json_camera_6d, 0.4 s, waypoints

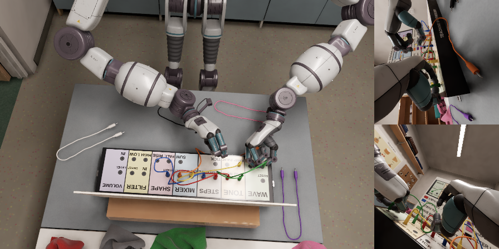R 117 116 1119, 40 91 11, 23 2 -97, 12, tips 24 35 133, 26 81 135, 8 54 93. L 280 155 1169, 24 97 10, 93 -25 26, 0, tips 23 -43 133, 30 -70 136, 9 -56 79. Base. Camera 1194, 3 -43 -90
{"right": {"position": [0.117, 0.116, 1.119], "rotation": [0.886, -0.417, 0.202, 0.230, 0.017, -0.973], "gripper": 0.012, "thumb": [0.024, 0.035, 0.133], "index": [0.026, 0.081, 0.135], "middle": [0.008, 0.054, 0.093]}, "left": {"position": [0.280, 0.155, 1.169], "rotation": [-0.278, -0.028, 0.960, 0.931, -0.255, 0.262], "gripper": 0.000, "thumb": [0.023, -0.043, 0.133], "index": [0.030, -0.070, 0.136], "middle": [0.009, -0.056, 0.079]}, "base": [0.000, 0.000, 0.000]}

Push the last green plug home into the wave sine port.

{"right": {"position": [0.117, 0.116, 1.118], "rotation": [0.886, -0.416, 0.203, 0.230, 0.017, -0.973], "gripper": 0.012, "thumb": [0.024, 0.035, 0.133], "index": [0.026, 0.081, 0.135], "middle": [0.008, 0.054, 0.093]}, "left": {"position": [0.281, 0.152, 1.153], "rotation": [-0.275, -0.026, 0.961, 0.931, -0.255, 0.260], "gripper": 0.004, "thumb": [0.024, -0.040, 0.132], "index": [0.031, -0.074, 0.135], "middle": [0.009, -0.056, 0.079]}, "base": [0.000, 0.000, 0.000]}
